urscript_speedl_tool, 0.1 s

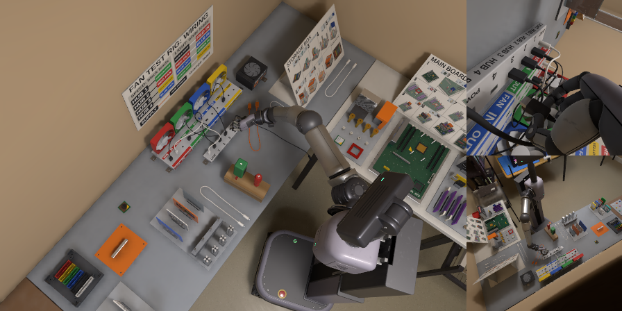R 73 1557 772, -69 51 51, -62 -5 -78, 3, tips 16 30 90, 15 54 91, 5 37 53, -8 36 47. Base. Camera 2443, 4 93 36, 100 -5 0

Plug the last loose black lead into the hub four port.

speedl(in_tool([0.065, 0.006, 0.050, 0.00, 0.00, 0.00]), a=5)
rq_move(255)
set_thumb([0.000, 0.000, 0.000])
set_index([0.000, 0.000, 0.000])
set_middle([0.000, 0.000, 0.000])
set_ring([0.000, 0.000, 0.000])
set_base([0.000, 0.000, 0.00])
